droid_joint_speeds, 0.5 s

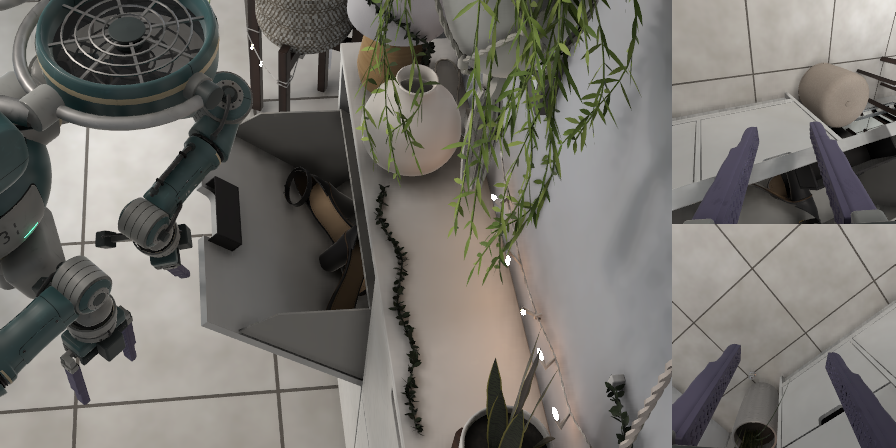R joints 81 13 -82 101 -98 98 -93, 292 -9 845, 0 0 -100, 0 100 0, 80. L joints 69 52 -100 133 69 -104 133, 184 246 763, -15 39 -91, -71 60 37, 48. Torso joints 463. Camera 973 -413 2197, -35 49 -80, 78 63 4

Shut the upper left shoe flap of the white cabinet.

[0.00, 0.00, 0.00, 0.00, 0.00, 0.00, 0.00, 0.00, -0.08, 0.00, -0.06, -0.16, -0.12, 0.12, -0.12, 0.41, 0.001]
